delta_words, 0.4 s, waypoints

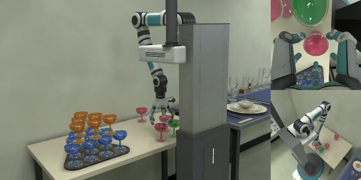R 140 531 1607, 0 100 -1, -43 -1 -90, 100, tips 0 -58 147, 55 -18 146, 34 47 146, -34 47 146, -55 -18 146. Base. Camera 1398, -1 20 98, 100 3 0

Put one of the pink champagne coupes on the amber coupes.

R down 34 tipaway 0 close 5t500502500i498501500m498497500r501498500l504501500 B500500500
